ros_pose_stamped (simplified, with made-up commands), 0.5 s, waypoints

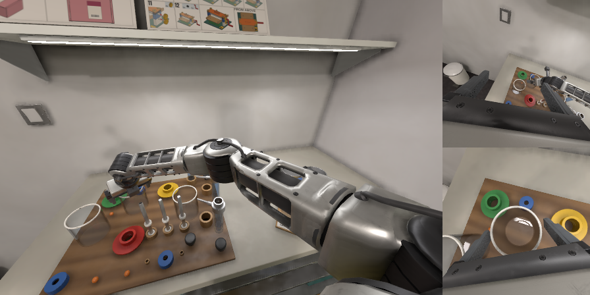R 653 5 947, 52 9 -85, 17 -99 0, 110. L 451 247 1309, 82 -17 -54, -20 -98 1, 110. Base. Head -34 29. Camera 116 -51 1369, 73 -49 -48, -55 -83 0
right_pose: {position: {x: 0.6526, y: 0.0052, z: 0.9472}, orientation: {x: -0.958, y: -0.083, z: -0.272, w: 0.022}}
right_gripper: {position: 0.1100}
left_pose: {position: {x: 0.4505, y: 0.2470, z: 1.3090}, orientation: {x: 0.874, y: -0.085, z: 0.476, w: 0.052}}
left_gripper: {position: 0.1100}
base: {forward: 0.0000, left: 0.0000, turn_left: 0.000}
head: {pan: -0.588, tilt: 0.500}

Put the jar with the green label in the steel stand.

right_pose: {position: {x: 0.6525, y: 0.0051, z: 0.9474}, orientation: {x: -0.959, y: -0.083, z: -0.270, w: 0.024}}
right_gripper: {position: 0.0812}
left_pose: {position: {x: 0.4505, y: 0.2470, z: 1.3089}, orientation: {x: 0.874, y: -0.085, z: 0.476, w: 0.052}}
